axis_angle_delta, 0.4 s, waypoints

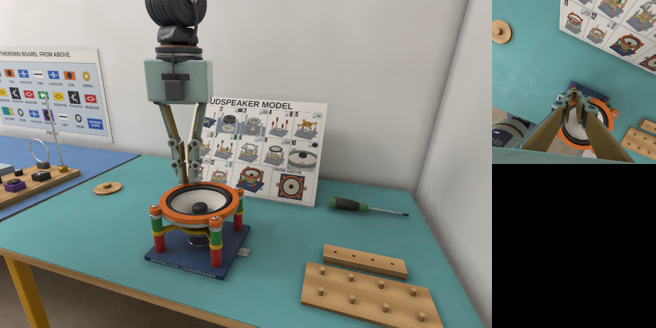R 595 -273 136, 0 0 -100, 27 -96 0, 10. Camera 95 -565 375, 89 27 -36, 30 -95 2

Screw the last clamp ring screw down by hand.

position: -0.1 0.0 -0.1; rotation: 0.01 0.01 -1.00 39.1; gripper: 0.7
